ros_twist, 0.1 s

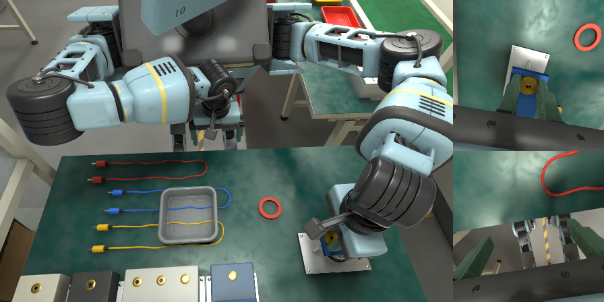R 305 33 47, 0 1 -100, 0 -100 -1, 110. L 623 226 133, 0 0 -100, -100 3 -1, 24. Base. Camera 739 -3 644, -55 8 -83, 11 99 2

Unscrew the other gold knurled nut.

right_twist: {linear: {x: 0.000, y: 0.000, z: 0.000}, angular: {x: 0.00, y: 0.00, z: 0.00}}
right_gripper: {position: 0.110}
left_twist: {linear: {x: 0.000, y: -0.002, z: 0.003}, angular: {x: 0.01, y: 0.03, z: 1.18}}
left_gripper: {position: 0.039}
cmd_vel: {linear: {x: 0.000, y: 0.000}, angular: {z: 0.00}}
